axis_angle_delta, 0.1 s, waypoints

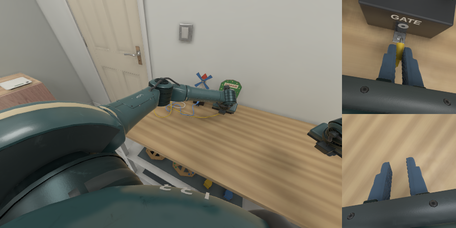R 634 -239 116, 52 -32 -80, -53 -85 -1, 24. L 696 156 49, 60 13 -79, 21 -98 0, 11. Base. Head 40 42. Camera 93 54 496, 57 48 -67, 64 -77 0

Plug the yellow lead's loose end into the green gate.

right position: 0.0 -0.1 0.0; rotation: -0.37 -0.79 0.49 0.1
left position: 0.6 0.2 -0.7; rotation: -0.02 -0.70 -0.71 0.2; gripper: 0.0
base: 0.0 0.0 0.0
head: -0.6 0.0
